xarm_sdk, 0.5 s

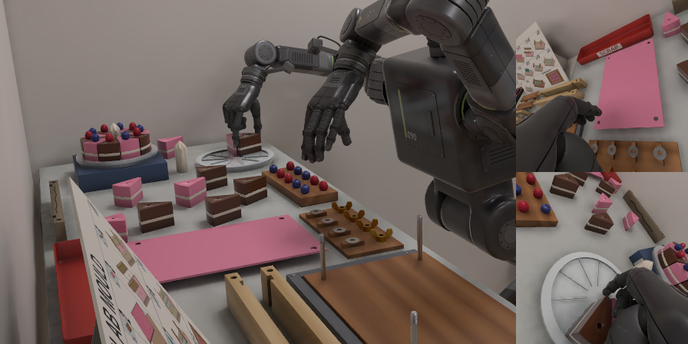R 342 -469 916, -1 -1 -100, 82 58 -1, 53, tips 15 1 124, 15 93 125, 6 44 74, -10 40 64, -22 39 59. L 355 99 1014, 0 0 -100, -87 -50 0, 96, tips 15 12 123, 21 -106 124, 4 -106 125, -13 -107 122, -28 -104 102. Base. Camera 841 1257 1337, -28 -92 -28, -95 31 -7
right.set_servo_cartesian([342.1, -468.5, 915.6, -179.4, 0.0, 125.3])
right.set_gripper_position(468)
right.move_thumb(14.7, 0.6, 124.2)
right.move_index(14.9, 93.4, 125.3)
right.move_middle(6.1, 43.6, 73.7)
right.move_ring(-10.1, 39.7, 64.4)
right.move_little(-21.9, 39.2, 58.8)
left.set_servo_cartesian([354.7, 98.7, 1014.4, -179.9, 0.0, -59.9])
left.set_gripper_position(850)
left.move_thumb(15.1, 12.0, 123.1)
left.move_index(21.1, -105.7, 124.2)
left.move_middle(4.0, -106.2, 125.3)
left.move_ring(-12.5, -106.9, 121.5)
left.move_little(-28.1, -104.4, 102.2)
base.move(0.0, 0.0, 0.0)

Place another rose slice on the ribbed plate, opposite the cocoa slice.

right.set_servo_cartesian([399.3, -513.6, 943.4, -179.3, 5.4, 119.7])
right.set_gripper_position(510)
right.move_thumb(14.7, -3.4, 124.2)
right.move_index(14.9, 97.4, 125.3)
right.move_middle(6.1, 43.7, 74.4)
right.move_ring(-10.1, 40.6, 66.1)
right.move_little(-20.9, 39.3, 59.5)
left.set_servo_cartesian([354.5, 98.7, 1014.5, -180.0, 0.0, -59.9])
base.move(0.0, 0.2, 0.0)
